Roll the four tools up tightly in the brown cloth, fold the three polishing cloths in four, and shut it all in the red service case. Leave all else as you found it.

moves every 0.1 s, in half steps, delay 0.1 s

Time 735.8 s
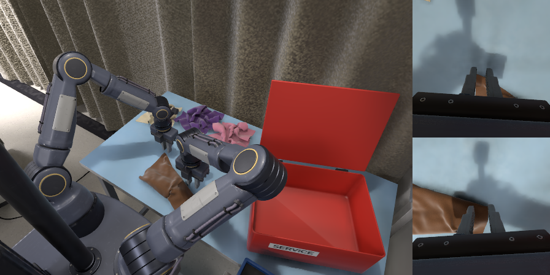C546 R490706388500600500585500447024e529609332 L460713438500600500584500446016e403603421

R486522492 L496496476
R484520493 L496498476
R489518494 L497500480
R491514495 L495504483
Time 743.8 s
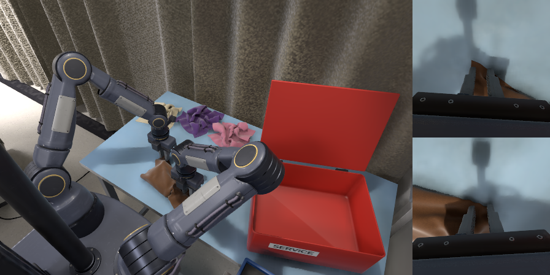C546 R486716386500600500585500447021e530614339 L458717431500600499584500446019e405602419

hold
hold
hold
hold
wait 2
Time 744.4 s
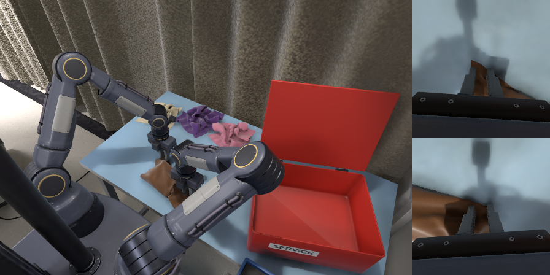C546 R486716386500600500585500447021e530614339 L458717431500600499584500446019e405602419

hold
hold
hold
hold
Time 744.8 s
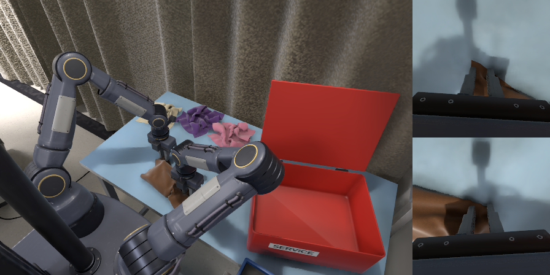C546 R486716386500600500585500447021e530614339 L458717431500600499584500446019e405602419

R500502498500500500496 L500504498500500500496
hold
R500504498
hold
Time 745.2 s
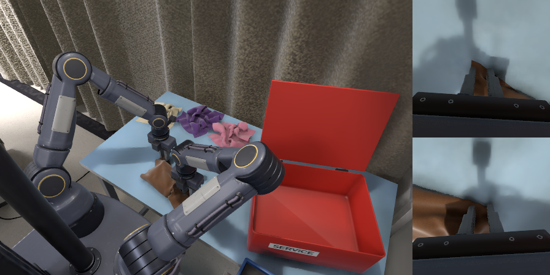C546 R486716386499600500585501447021e530614338 L458717431500600500584500446019e405602419

L498504500
hold
R500504498500500498496 L498504500500500500497
hold
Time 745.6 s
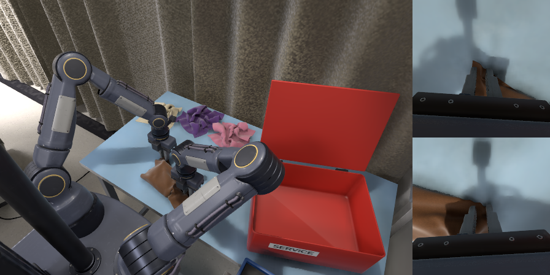C546 R486716386499600501585501447014e530614339 L458717431500600499584500446013e405602419

hold
hold
R500504498498500500497 L498504498500498500497
hold
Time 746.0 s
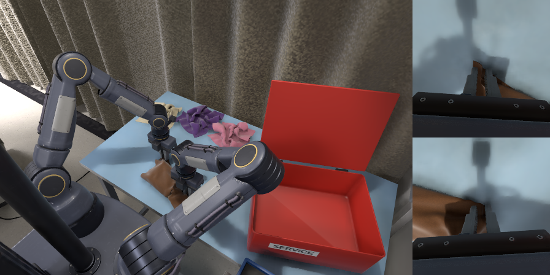C546 R486716387500600501585501447011e530614339 L458717431500600499584500446010e405602419

L498504498500500500500
hold
R499504496500500498497 L498502500500500500497
L498504500500500500506
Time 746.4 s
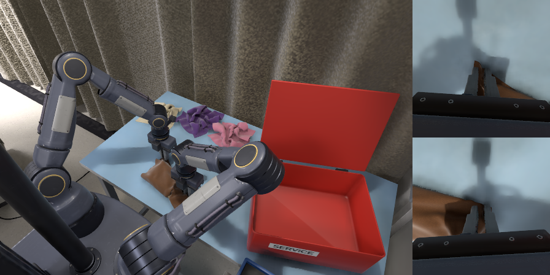C546 R486716387499600500585501447006e530614339 L458717431500600499584500446005e405602419

hold
R501504496500500500503
R501504496498500500497 L498504500502500500497
L498504498502500500497
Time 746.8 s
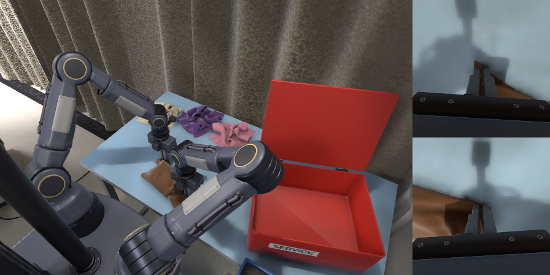C546 R486716387500600501585501447006e530614339 L458717431500600499584499446006e405602419

R500504498498500498497 L498504500500500500500
hold
R500504498500500500500 L496504501500500500504
R500504498500502500505
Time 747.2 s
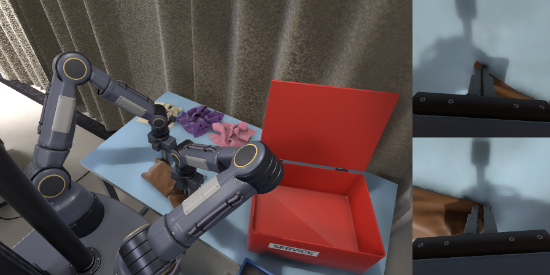C546 R486716386500600500585500447008e530614339 L458717431500600499584499446003e405602419

hold
hold
R499504496500500500492 L498504500500500500497
hold
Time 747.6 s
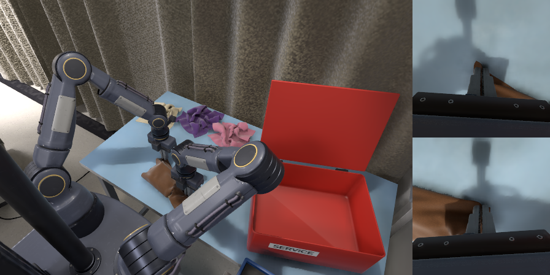C546 R486716387500600500584501446004e530614339 L458717431500600499584499446003e405602419

hold
hold
hold
hold
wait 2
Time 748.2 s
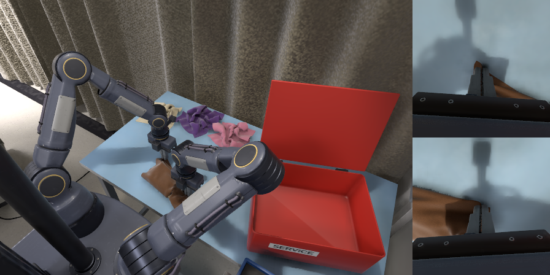C546 R486716387499600501584501446002e530614339 L458717431500600499584499446002e405602419

hold
hold
hold
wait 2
R500500498 L498500500
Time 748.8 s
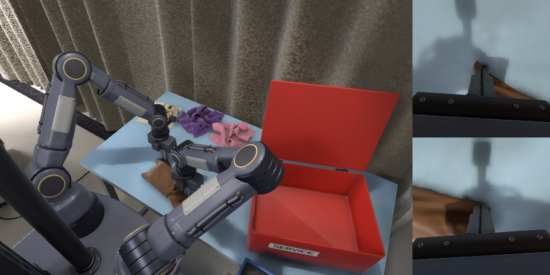C546 R486716387499600501584501446002e530614339 L458717431500600499584499446002e405602419

R502498498 L498496502
R502492498498498498500 L499490504502498502500
R502486500 L501484506
R503484504 L503482508
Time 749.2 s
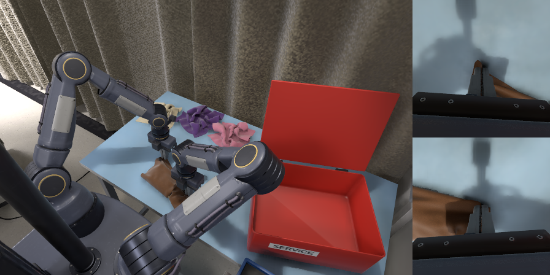C546 R486715387500600500585500447002e530613338 L458716431500600500585500447002e404601418

R503486504 L506484511
R505488507 L509488515
R508490511 L511492518
R511492514 L514494520
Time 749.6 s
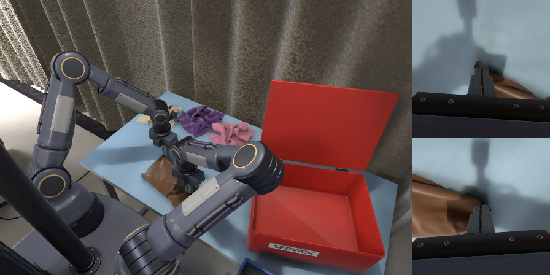C546 R487713388500600500585500447002e529613337 L460713433500600500585500447002e404601418

R513494514 L514496522
R513496516 L512496522
R516498520 L512496524
R516498524 L512498524
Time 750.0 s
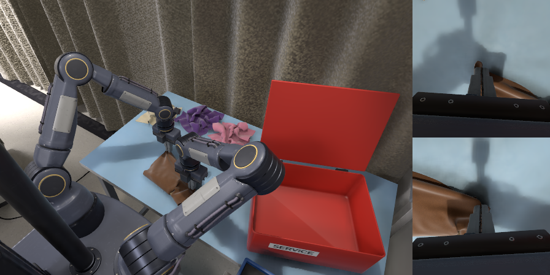C546 R490712392500600499585500447002e530613338 L463712439500600500585500447002e406604420

R516498524 L514498524
R517498526 L514498522
R516498524e506516513 L512498522
R516498524e508516511 L512498522
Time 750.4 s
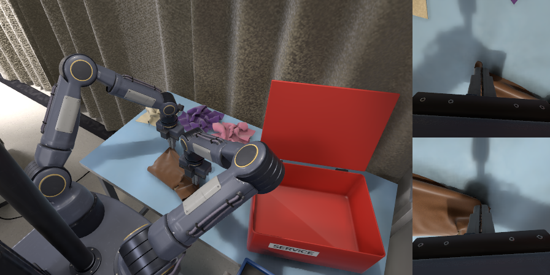C546 R493712397500600499585500447002e531616340 L466712443500600500585500447002e408606422

R517498526e506516513 L514498524
R517498526 L514498522
R517498526 L512496524
R517498526 L512496524
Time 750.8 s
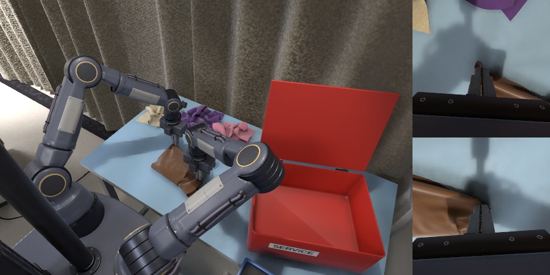C546 R497711402500600499585500447002e532618341 L469712448500600500585500447002e409608424

R516498524 L512498522
R516498524 L514498522
R517498526 L514498522
R517498526 L514498522
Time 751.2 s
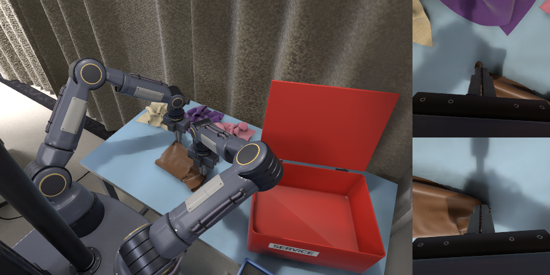C546 R501711408500600499585500447002e532620345 L472711453500600500585500447002e412612426

R517498526 L512496524
R515498526 L512496524
R515498526e503518516 L514496524
R516498524e503518516 L514498520
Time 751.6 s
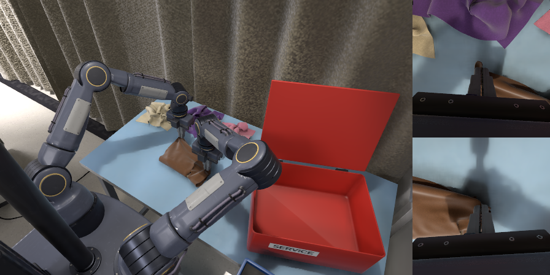C546 R504711414500600499585500447002e532623347 L475711458500600500585500447002e414615427

R516498520e500516514 L511498518
R511498516 L507498515
R506498509 L504498510
R503498504 L503498504
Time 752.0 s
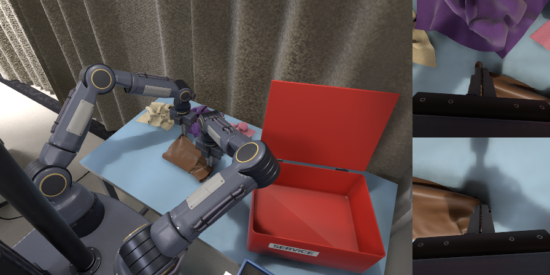C546 R507711418500600499585500447002e532625349 L478711462500600500585500447002e416618428

L500498500
hold
hold
hold
R498496498 L497494496
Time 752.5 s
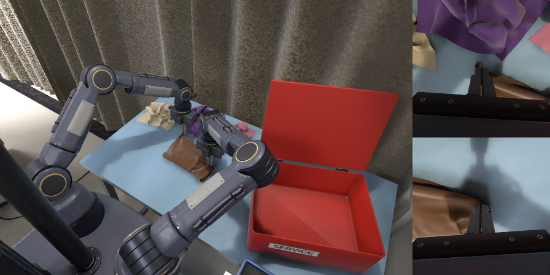C546 R507711418500600500585500447002e532625349 L478711462500600500585500447002e416618428

R497494496 L495486493
R497490494 L492476489
R497488492 L489466484
R494486491500502500500 L489462482
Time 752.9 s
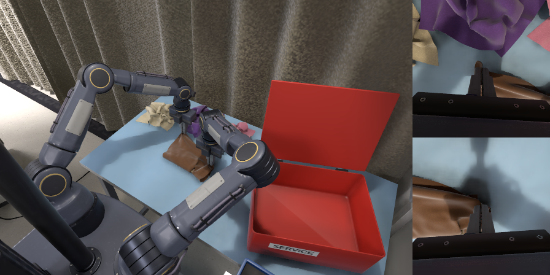C546 R507709418500600500585500447002e532624349 L477707461500600500585500447002e414614427

R494484491 L488458480
R494482491 L488460480
R494482489 L486458478500502500500
R492482487 L484460476
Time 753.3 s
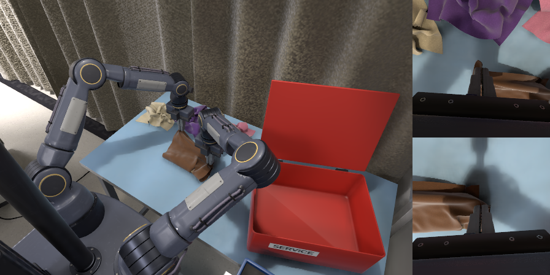C546 R506707416500600500584500446002e531622347 L475699457500600500585500447002e412610424

R492480487 L484460476
R492480487 L483462474
R491482485 L483464473
R489482484 L481468471
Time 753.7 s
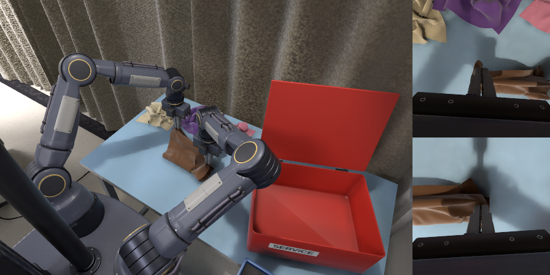C546 R504703414500600500584500446002e530618344 L472691452500600500584500446002e406603419

R489484484 L480470469
R489486484 L478472467
R489486482e502494487 L478472465e473480486
R489486482 L476476466
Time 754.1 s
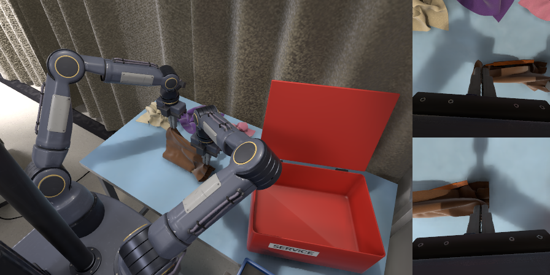C546 R502700410500600500584500446002e530616342 L468685445500600500584500446002e401598416

R488488480 L476476466
R488490480 L475480464
R488492480 L475484464
R488494480 L475490464
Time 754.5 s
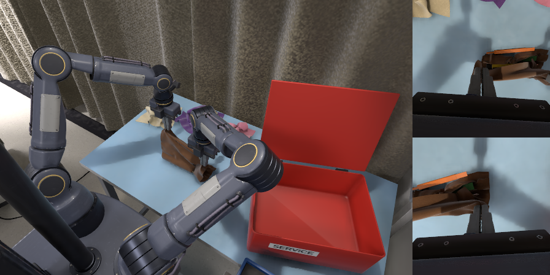C546 R500698407500600500584500446002e530613339 L463681438500600500584500446002e395594411

R486494480 L475490462
R486496480 L473492460
R486498478 L473494460
R488498478 L473496460
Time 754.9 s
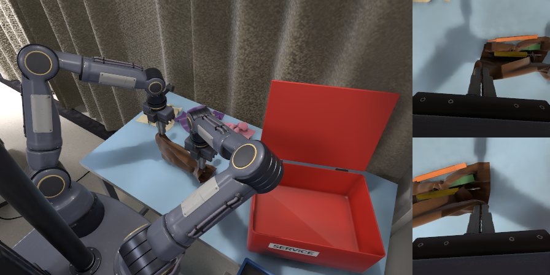C546 R497697403500600500584500446002e529611336 L458680430500600500584500446002e390590407

R488500478 L473498460
R488502480 L475504460
R486504480e501498494 L475508462
R488504480e503500493 L473510462
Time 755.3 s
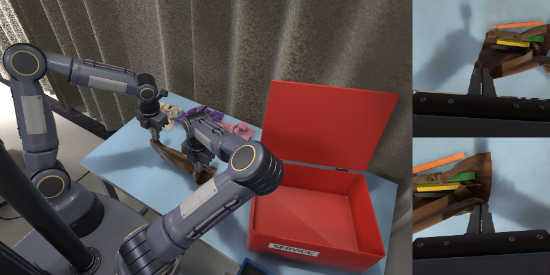C546 R495697399500600500584500446002e528610334 L453681422500600500584500446002e385588403

R488504480 L476508466
R493504485 L481506473
R496502490 L487504484
R499502494 L493500493
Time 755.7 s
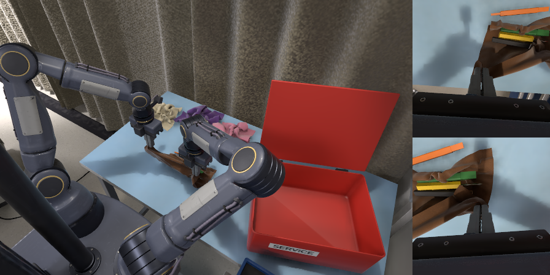C546 R493698396500600500584500447002e528609333 L450683417500600500584500446002e383587401

L495500497
R500500498
hold
hold
hold
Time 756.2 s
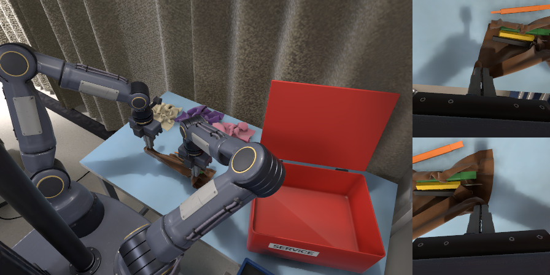C546 R493698396500600500584500446002e528609333 L450683417500600500584500446002e382587401

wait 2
R499502496 L495502495
R499504494 L492506489
R496506490 L489512482
R494508489 L488518476
R494510487502500498500 L485524470
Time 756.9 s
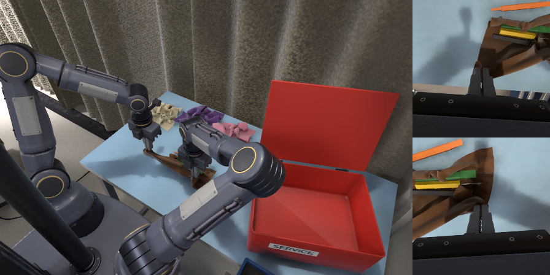C546 R492699395500600500584500447002e528609333 L448685414500600500584500446002e382586400

R494510487 L482528467
R493512485 L482530467
R494514487 L483530471
R493516485 L483532473
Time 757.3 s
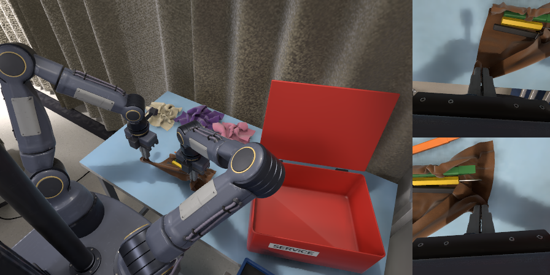C546 R491701393500600500585500447002e528608332 L446690408500600500584500446002e382586399

R492516487 L481534475
R492516487 L481536475
R494516487 L482536477
R494518487 L484538476
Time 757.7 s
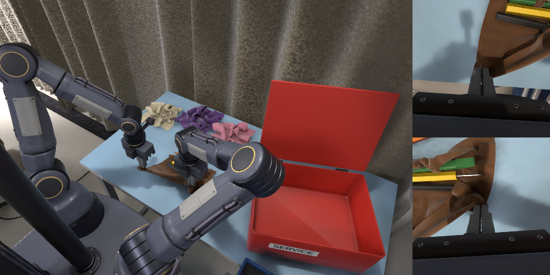C546 R489705390500600500585500447002e528609333 L443698403500600500584500446002e385586400

R494518487 L484538476
R494518489 L484538478
R494520489e508512509 L484540480
R496520489 L485540484
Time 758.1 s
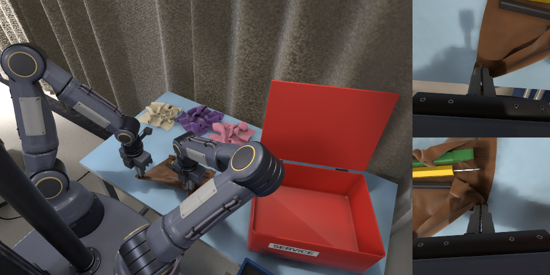C546 R487709387500600500585500447002e529610334 L440705399500600500585500447002e390587401

R498518490 L487536486
R499514492 L490528490
R499508496 L492518491500500502500
R500504498 L493510495
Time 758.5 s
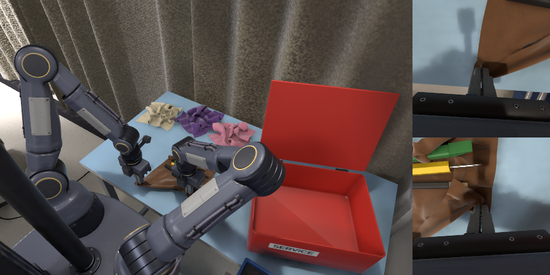C546 R487712386500600500585500447002e529611335 L439712396501600500585500447002e395588402

hold
hold
hold
R498498498500500500500 L498500498500500500500
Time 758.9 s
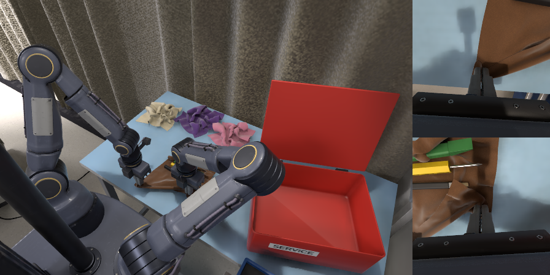C546 R486713386500600500585500447002e529611336 L438713396500600500585500447002e396589403

hold
hold
R502500500
R502500500500500498511 L498500500500500502511
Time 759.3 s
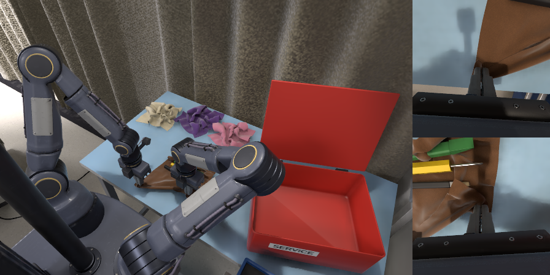C546 R486713385499600500585501447002e529611336 L439713396501600500585500447002e396589403

hold
hold
L498500498500502500500
R500498500500500500513 L500498498500502500513
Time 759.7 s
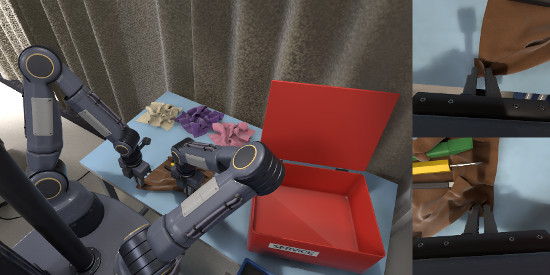C546 R486713385500600500585500447013e529611336 L438713396500600501585500447013e396589403

hold
hold
hold
R500496498 L496496499
R502490498500502498500 L494492499
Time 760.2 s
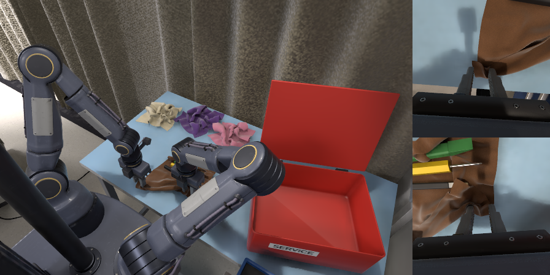C546 R486713386500600500585500447026e529611336 L439713396500600500585500447026e396589403

R502482498 L493482497498500500500
R497474496 L493476497
R497470494 L492470499
R499466494 L488468502
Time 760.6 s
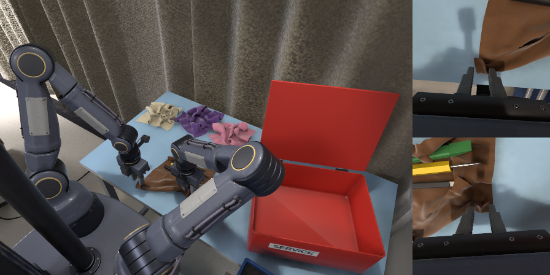C546 R487708385501600500584499446026e528608333 L437708396500600500585500447026e390587401

R505464493 L480464512
R509462492 L472464523
R514460489 L461464535
R516460489e495482458 L455462542
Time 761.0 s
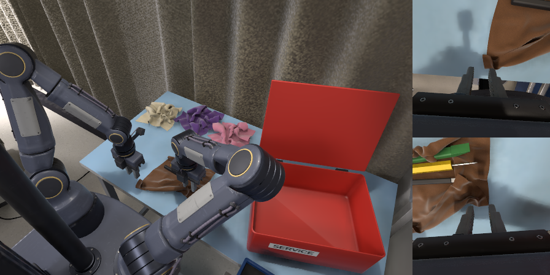C546 R488701384501600500584499446026e526605328 L433702399500600500585500447026e382585398

R518460489e493486461 L451462545
R518460489e489484461 L451462545
R518462489e485482462 L453466543
R516464489e486484468 L458468540
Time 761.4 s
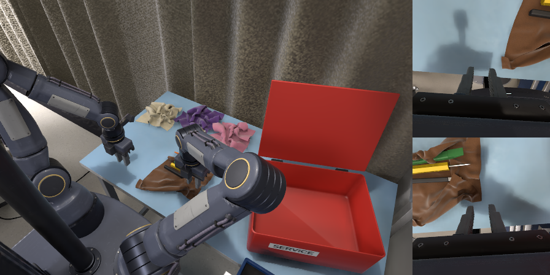C546 R493692382501600500584499446026e523601318 L422694410500600499585500447026e366584389

R511474492e490488477 L469476530
R505484495e494494487 L479484518
R504492497e499498494 L489492508
hold
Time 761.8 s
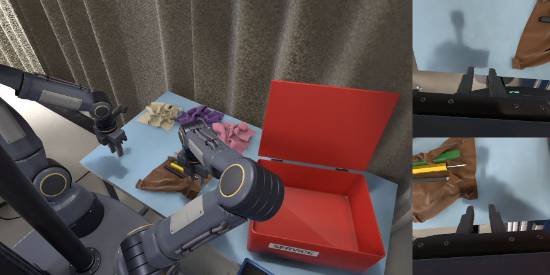C546 R494689381501600500584499446026e522599314 L417690414500600499584500447026e362584386

hold
hold
hold
hold
R500500500502496500497 L502498500500504500500
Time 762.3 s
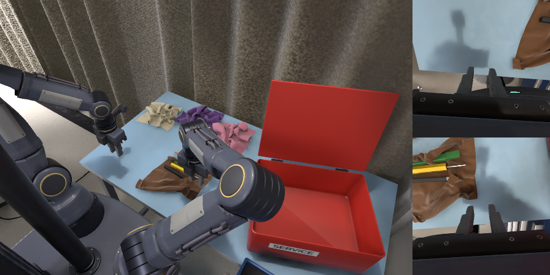C546 R494689381501600500584499446026e522599315 L417690414500600499585500447026e362584386

R500502502502492500500 L508500501500508500500
R501504504500484500500 L516502501500516500500
R501506506500478500500 L523504502500522500500
R501508508500470500495 L531506503502530500500
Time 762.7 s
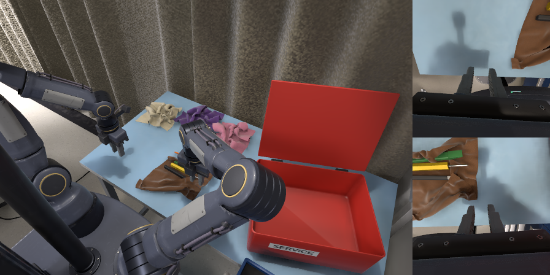C546 R495689381501600500588500453023e523600315 L420690415499600499580500440026e364584387

R502510510500466500492 L535506502502534500500
R502510512500464500500 L535506502500536500500
R502510512500462500500 L535506504500538500500
R502510510500464498500e521524517 L537506504500536500500
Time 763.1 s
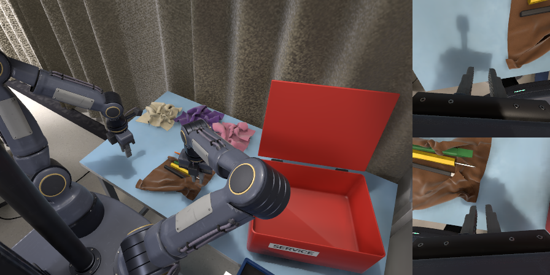C546 R495692384500600500597500476015e526603318 L427692416499600500563500423026e369585393

R502512510500464498495 L537506504500536500500
R502512512500464500500 L537506504500538498500
R502510512500462500500 L537508504500538498500
R500510510500464500500 L535508502500536500500
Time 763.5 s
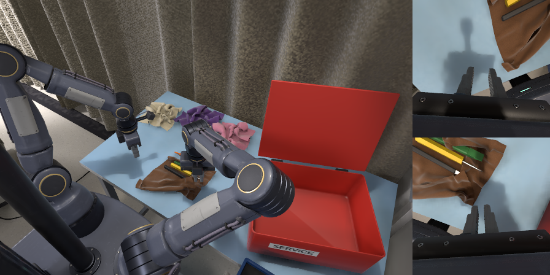C546 R496694387500600500600500502010e530608321 L435693417500600500540500409026e375586399

R500512510500464500500 L535510502502536500500
R500516510500462500500 L535514502502538500500
R500516510500462500503e519528517 L533516500500536498500
R500518510500462500503e519530517 L530518499500536500500
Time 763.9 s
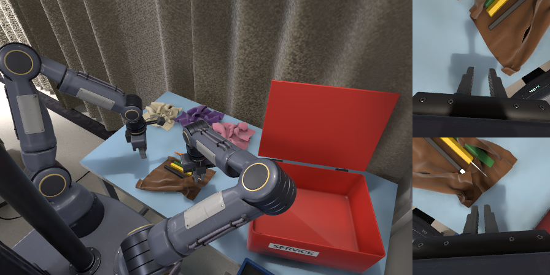C546 R496697389500600500595500532010e534613326 L443697417500600500512500401026e383589406

R500518510500464500497e517528517 L530520499500536500500
R498520511500464500500e513526518 L530522499500538500500
R498518511502464500495e511526518 L530520499500536498500
R497520509500462500497 L530522499500538498500
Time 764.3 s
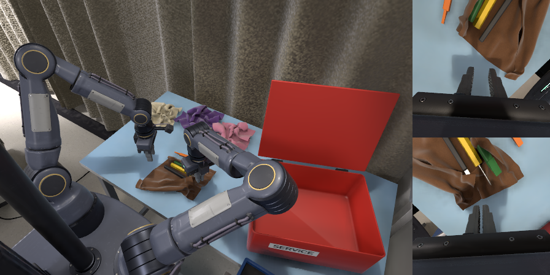C546 R496702392500600500584500555004e537619329 L450701418499600500486500401026e389593411

R499518508500462500500 L532522498502536500500
R500520510500464500497 L530522499502536500500
R500518510502466500500 L530518497500536500500
R497516509502468498500 L526518499500532498500
